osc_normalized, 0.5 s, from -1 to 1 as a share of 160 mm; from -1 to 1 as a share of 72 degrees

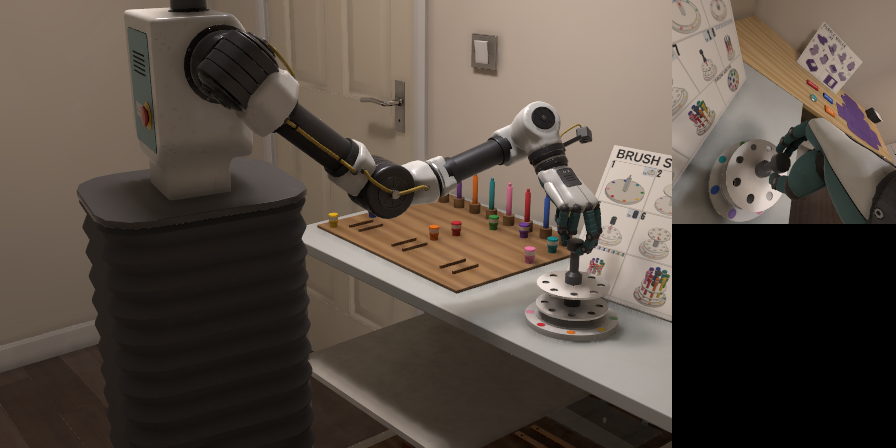R 574 -323 154, 0 1 -100, 4 -100 -1, 30, tips 16 23 125, 24 68 126, 7 68 125, -10 43 56, -22 42 51. Base. Camera -415 -1450 691, 40 86 -32, 90 -43 -3

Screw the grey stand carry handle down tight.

[-0.002, -0.002, 0.001, -0.001, 0.003, 0.820, 0.28, -0.003, 0.006, 0.000, 0.000, 0.009, 0.000, 0.000, 0.000, 0.000, 0.001, -0.007, 0.035, -0.001, -0.010, 0.021, 0.000, 0.000, 0.000]
